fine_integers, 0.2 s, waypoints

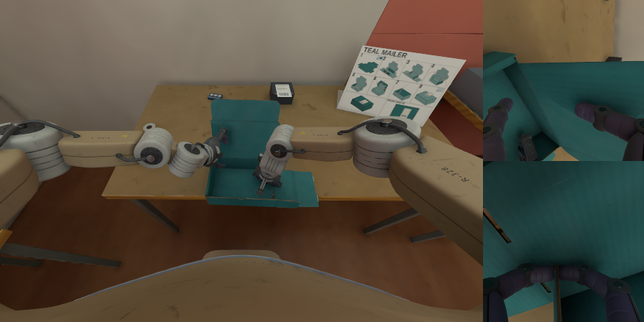R 430 -93 -2, 24 0 -97, 44 89 11, 0, tips 0 -16 124, 0 -1 127. L 490 58 141, 69 -32 -65, 62 -21 76, 76, tips 0 20 128, 0 -72 147. Base. Head 0 55. Camera 88 1 633, 57 0 -82, 0 -100 0
42960,-9321,-174,6819,28177,787,0,0,-1631,12419,0,-54,12667,49022,5803,14134,19240,13282,5476,7607,0,2039,12826,0,-7228,14725,0,0,0,-1,9609

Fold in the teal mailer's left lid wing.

42637,-9539,-1393,6806,28188,822,0,0,-1282,12609,0,-1110,12322,46168,7627,14566,19196,14164,3772,7764,0,2265,13011,0,-7131,14802,-4,-8,-3,2,9606
